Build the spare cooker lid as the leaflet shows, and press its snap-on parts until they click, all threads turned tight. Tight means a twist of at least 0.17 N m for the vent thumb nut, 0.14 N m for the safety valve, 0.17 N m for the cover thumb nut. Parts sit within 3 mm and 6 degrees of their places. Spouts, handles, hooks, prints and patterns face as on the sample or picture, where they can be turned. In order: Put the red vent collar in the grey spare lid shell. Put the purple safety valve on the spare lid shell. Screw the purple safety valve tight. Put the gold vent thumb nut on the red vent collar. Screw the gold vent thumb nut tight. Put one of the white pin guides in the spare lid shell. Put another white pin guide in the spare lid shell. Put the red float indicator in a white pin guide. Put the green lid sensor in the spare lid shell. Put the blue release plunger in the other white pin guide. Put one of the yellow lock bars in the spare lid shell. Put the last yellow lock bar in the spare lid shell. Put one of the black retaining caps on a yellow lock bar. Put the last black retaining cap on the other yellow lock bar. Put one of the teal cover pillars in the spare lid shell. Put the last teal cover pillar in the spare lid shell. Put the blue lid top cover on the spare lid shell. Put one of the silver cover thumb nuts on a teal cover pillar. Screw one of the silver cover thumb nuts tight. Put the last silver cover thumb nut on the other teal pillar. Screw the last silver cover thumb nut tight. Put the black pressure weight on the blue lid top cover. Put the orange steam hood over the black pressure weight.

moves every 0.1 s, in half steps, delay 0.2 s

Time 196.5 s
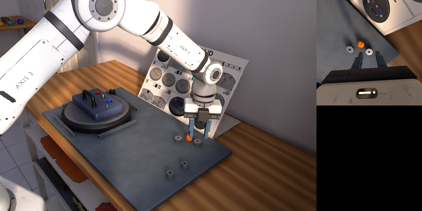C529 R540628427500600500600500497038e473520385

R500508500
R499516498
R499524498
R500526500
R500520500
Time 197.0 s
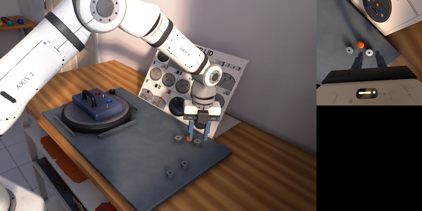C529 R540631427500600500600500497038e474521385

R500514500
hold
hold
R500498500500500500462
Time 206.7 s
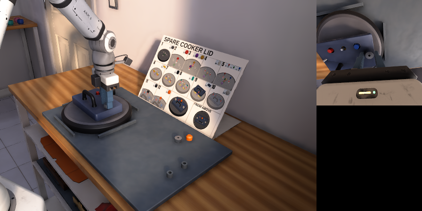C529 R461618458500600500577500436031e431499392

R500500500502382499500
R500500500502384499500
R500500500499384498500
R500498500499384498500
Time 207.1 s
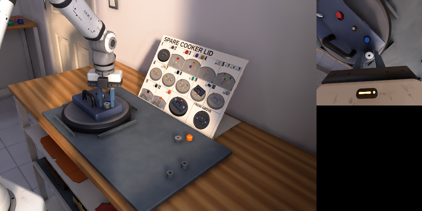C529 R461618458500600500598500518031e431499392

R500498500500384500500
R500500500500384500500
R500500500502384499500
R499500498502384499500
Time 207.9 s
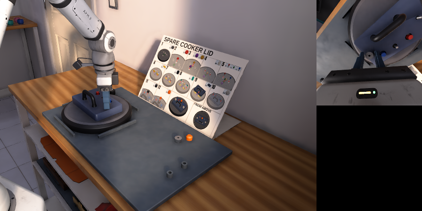C529 R461618457500600500471500596026e430499392

hold
hold
R500498500500548500500
R500498500500598500500
R500498500500616500500
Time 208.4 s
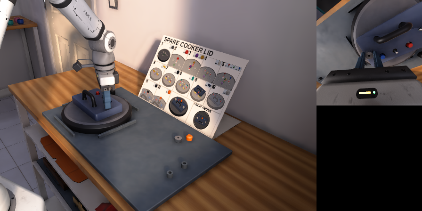C529 R461618457500600500471500596024e430499392

R500498500500616500500
R500498500500616500500
R500498500500616500500
R500500500501616502500
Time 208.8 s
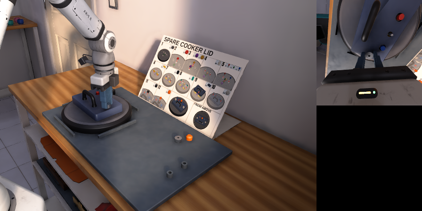C529 R461618457500600500554500584024e430499392

R500500500501616502500
R500498500498616501500
R500498500498616501500
R500498500500616500500
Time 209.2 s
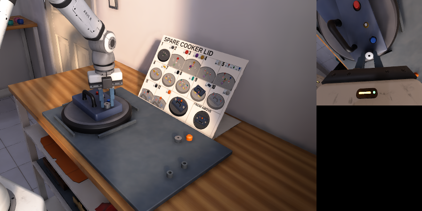C529 R461618458500600500599500513024e430499392

R500498500501618502500
R500498500501618502500
R500500500500616500500
R500498500501616502500
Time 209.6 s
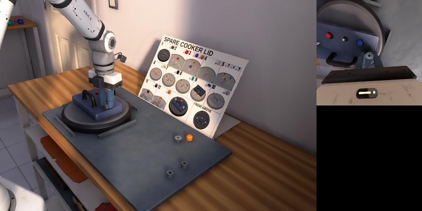C529 R461618457500600500573500432024e430499392

R500498500501616502500
R500498500500616500500
R500498500500618500500
R500500500501618502500
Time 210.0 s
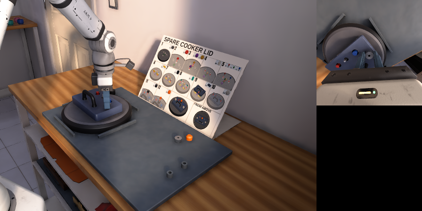C529 R461618457500600500495500400024e430499393

R500500500501616502500
R500498500500616500500
R500498500498616501500
R500498500498616501500
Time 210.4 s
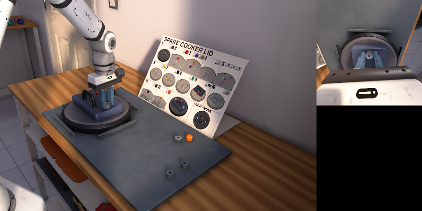C529 R461618457500600500420500440024e430499392

R500498500500608500510
R500498500500568500507
R500498500500526500500
R500500500
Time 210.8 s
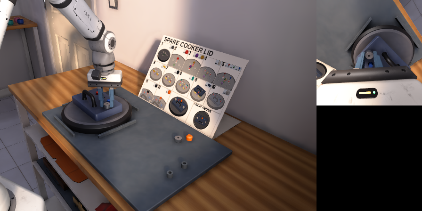C529 R461618457500600500401500516024e430499392

R500500500500492500500
R500500500500450500500
R499500498500406500500
R499500498500386500500
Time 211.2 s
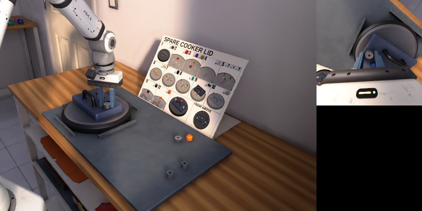C529 R461618458500600500401500515031e430499392

R500500500500384500500
R500500500500384500500
R500500500500384500500
R500498500500384500500
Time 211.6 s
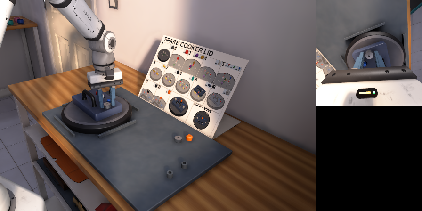C529 R461618457500600500423500436031e430499393

R500498500500384500500
R500500500500384500500
R500500500500384500500
R500500500500384500500
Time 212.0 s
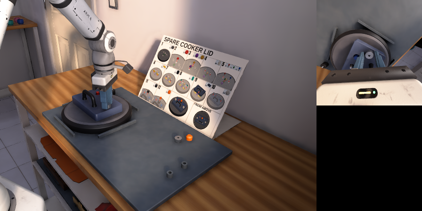C529 R461618457500600500500500400031e430499393

R500500500500382500500
R500500500500382500500
R500500500500384500500
R500498500500384500500
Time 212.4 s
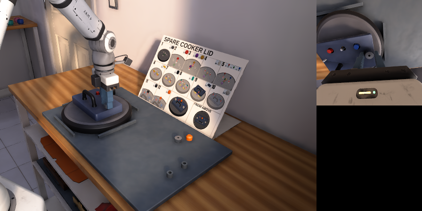C529 R461618458500600500577500436031e431499393

R499498498502384499500
R499500498502384499500
R500500500500384500500
R500500500500384500500
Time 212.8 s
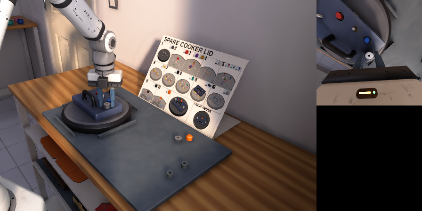C529 R461618457500600500598500518031e430499392

R500500500500384500500
R500498500500384500500
R500500500502382499500
R502500499502382499500
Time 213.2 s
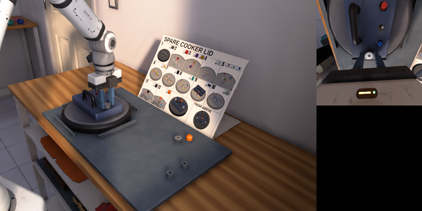C529 R461618457500600500549500587031e431499393

R502498499500392500469
R500500500500434500500
R500500500500476500500
hold
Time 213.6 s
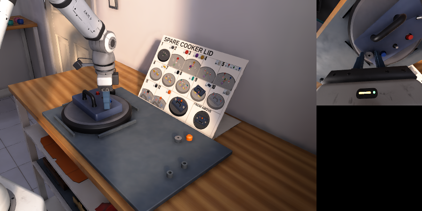C529 R461618457500600500471500596028e431499393

hold
hold
R500500500500550500500
R500500500500598500500
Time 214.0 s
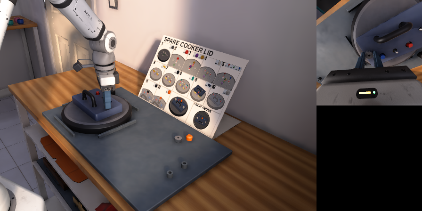C529 R461618457500600500467500594024e431499393

R500500500500614500500
R500500500500616500500
R500500500500616500500
R498500501498616501500
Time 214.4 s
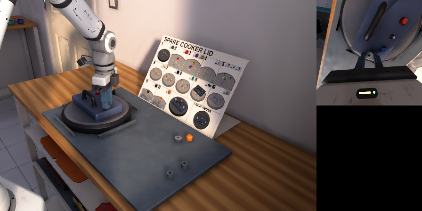C529 R461618457500600500544500590024e431499392

R498500501498616501500
R498500501498618501500
R500500500501618502500
R500500500501616502500
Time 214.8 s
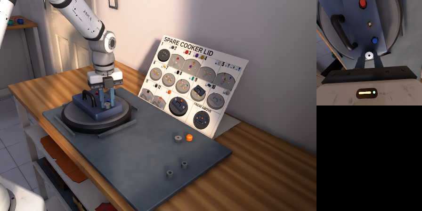C529 R461618457501600500597500524024e430499393

R500500500500616503500
R500500500500616503500
R500500500500616503500
R500500500500616500500
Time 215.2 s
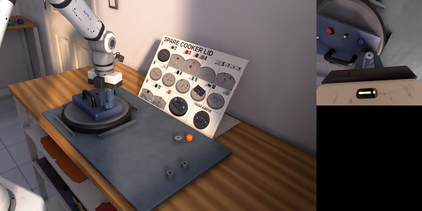C529 R461618457500600500580500441024e430499392

R500500500500618500500
R500500500500618500500
R500500500500616500500
R500500500500616500500
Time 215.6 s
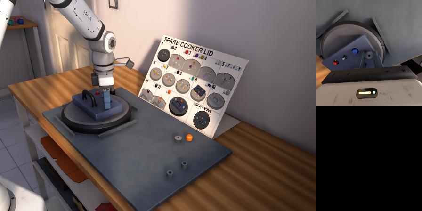C529 R461618457500600500505500400024e430499393

R500500500501616502500
R500500500501616502500
R500500500498616501500
R500500500498616501500
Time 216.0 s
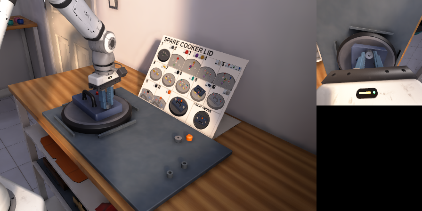C529 R461618458500600500427500432024e430499392

R500500500500618500500
R500500500500610500510
R500500500500568500507
R500500500501524502500
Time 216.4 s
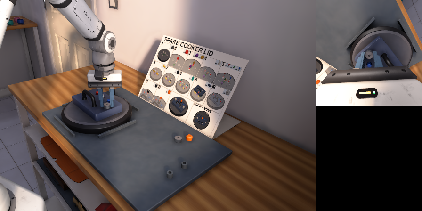C529 R461618458501600500401501511024e430499393

hold
R499498498500492500500
R499498498499450498500
R500500500500406500500
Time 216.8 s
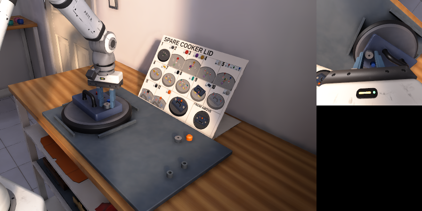C529 R461618457500600500402500519031e431499392

R500500500500388500500
R502500499500384500500
R500500500500384500500
R500500500500384500500
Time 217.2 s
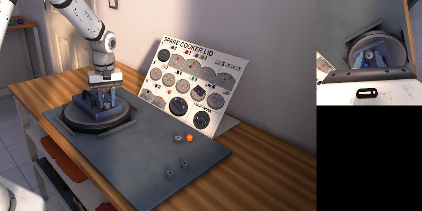C529 R461618457500600500417500445031e431499393

R500500500502384499500
R500498500502384499500
R500498500500384500500
R500500500500382500500
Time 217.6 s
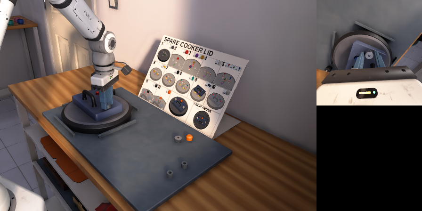C529 R461618457500600500489500401031e430499392

R500500500500382500500
R500500500500384500500
R500500500500384500500
R500500500500384500500
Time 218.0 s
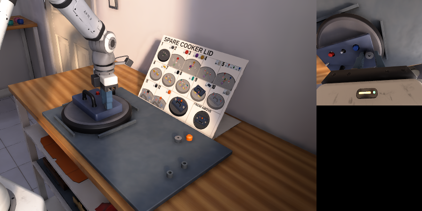C529 R461618458500600500569500428031e431499393

R500498500502384499500
R500500500502384499500
R499500498500384500500
R500500500500384500500
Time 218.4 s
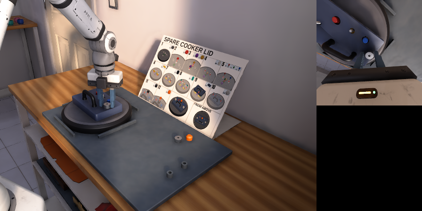C529 R461618458500600500600500507031e431499393

R500498500502384499500
R502500499502384499500
R500500500500382500500
R500500500500382500500
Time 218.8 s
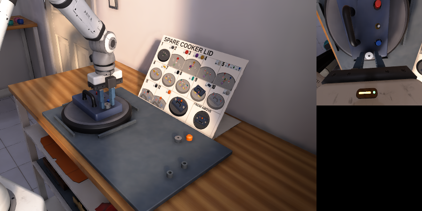C529 R461618457500600500558500581031e431499392

R500500500502384499500
R499498498502392499469
R500498500500432500500
R500500500500476500500
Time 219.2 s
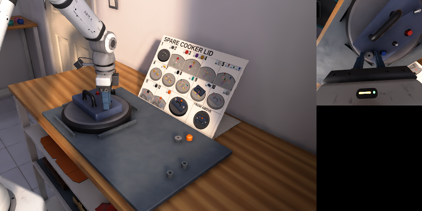C529 R461618457500600500477500597028e431499393

hold
hold
hold
R500500500500550500500
R500500500500598500500
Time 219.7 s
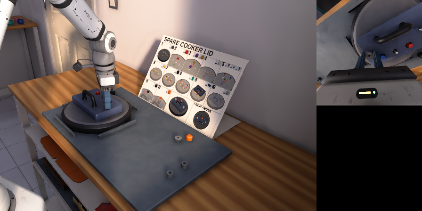C529 R461618457500600500466500594024e431499393

R500500500500614500500
R500500500500616500500
R500500500498616501500
R500500500498616501500
